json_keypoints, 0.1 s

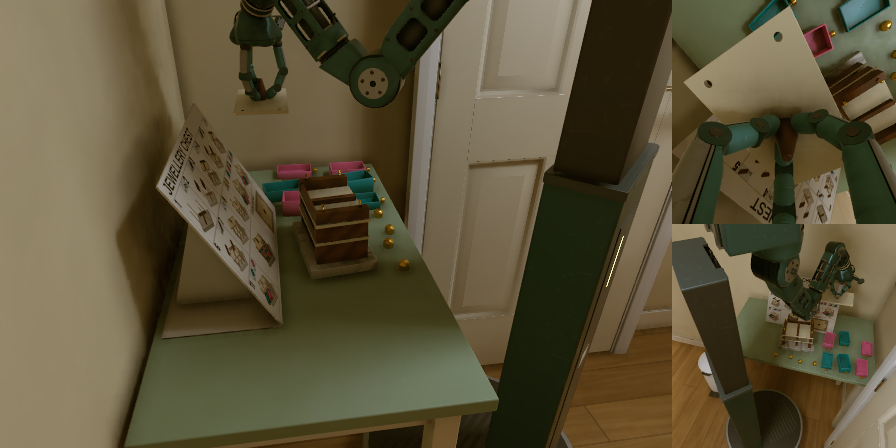R 503 143 1090, 1 1 -100, -97 25 -1, 14, tips 0 -13 151, 14 8 151, -15 8 152. Base. Camera -240 800 1331, 56 -67 -49, -77 -64 -1
{"arm": {"points": [501.6, 142.8, 1209.8, 519.2, 139.3, 1089.9, 485.8, 147.7, 1089.7], "thumb": [0.0, -13.1, 151.3], "index": [14.4, 8.3, 151.4], "middle": [-14.6, 8.5, 151.7]}, "base": [0.0, 0.0, 0.000]}

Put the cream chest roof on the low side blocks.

{"arm": {"points": [450.8, 147.2, 1192.9, 473.8, 142.4, 1072.7, 425.3, 152.8, 1073.2], "thumb": [0.0, 16.0, 131.4], "index": [-24.1, -10.7, 117.4], "middle": [23.5, -13.3, 117.5]}}
